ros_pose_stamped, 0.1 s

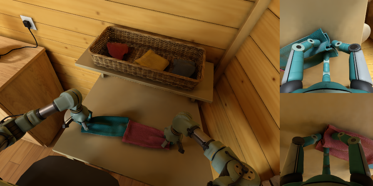R 508 -279 19, 0 8 -100, -3 100 8, 34, tips 0 -24 146, 22 12 146, -23 13 146. L 461 188 18, 2 -8 -100, -24 97 -8, 36, tips 0 24 146, 24 -13 146, -23 -13 146. Base. Camera 118 -174 874, 60 13 -79, 29 -95 7
right_pose: {position: {x: 0.5082, y: -0.2794, z: 0.0189}, orientation: {x: -0.017, y: 0.999, z: 0.038, w: 0.002}}
right_gripper: {position: 0.0344}
right_thumb: {thumb_x: 0.0000, thumb_y: -0.0240, thumb_z: 0.1460}
right_index: {index_x: 0.0223, index_y: 0.0124, index_z: 0.1457}
right_middle: {middle_x: -0.0226, middle_y: 0.0129, middle_z: 0.1457}
left_pose: {position: {x: 0.4610, y: 0.1878, z: 0.0183}, orientation: {x: -0.119, y: 0.992, z: -0.040, w: 0.005}}
left_gripper: {position: 0.0360}
left_thumb: {thumb_x: 0.0000, thumb_y: 0.0243, thumb_z: 0.1461}
left_index: {index_x: 0.0236, index_y: -0.0132, index_z: 0.1459}
left_middle: {middle_x: -0.0232, middle_y: -0.0132, middle_z: 0.1461}
base: {forward: 0.0000, left: 0.0000, turn_left: 0.000}

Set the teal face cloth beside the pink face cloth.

right_pose: {position: {x: 0.5079, y: -0.2775, z: 0.0174}, orientation: {x: -0.017, y: 0.999, z: 0.042, w: 0.002}}
right_gripper: {position: 0.0375}
right_thumb: {thumb_x: 0.0000, thumb_y: -0.0274, thumb_z: 0.1467}
right_index: {index_x: 0.0236, index_y: 0.0139, index_z: 0.1465}
right_middle: {middle_x: -0.0236, middle_y: 0.0132, middle_z: 0.1465}
left_pose: {position: {x: 0.4610, y: 0.1857, z: 0.0171}, orientation: {x: -0.121, y: 0.992, z: -0.047, w: 0.005}}
left_gripper: {position: 0.0211}
left_thumb: {thumb_x: 0.0000, thumb_y: 0.0215, thumb_z: 0.1449}
left_index: {index_x: 0.0179, index_y: -0.0107, index_z: 0.1443}
left_middle: {middle_x: -0.0186, middle_y: -0.0107, middle_z: 0.1444}
base: {forward: 0.0002, left: 0.0000, turn_left: 0.000}
